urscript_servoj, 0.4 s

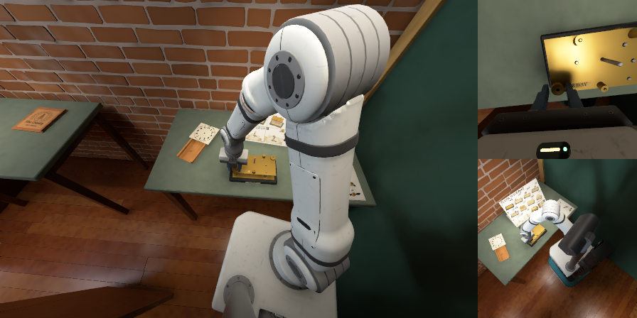R joints -46 22 129 0 29 -143, 337 285 86, 0 0 -100, 16 -99 0, 34. Torso joints 469. Base. Camera -9 169 708, 53 15 -83, 27 -96 0
servoj([-0.7981, 0.3886, 2.2486, 0.0038, 0.5069, -2.5032])
rq_move(177)
set_torso([0.469])
set_base([0.000, 0.000, 0.0000])

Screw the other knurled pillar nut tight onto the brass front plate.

servoj([-0.7945, 0.3894, 2.2485, 0.0145, 0.5053, -2.8596])
rq_move(212)
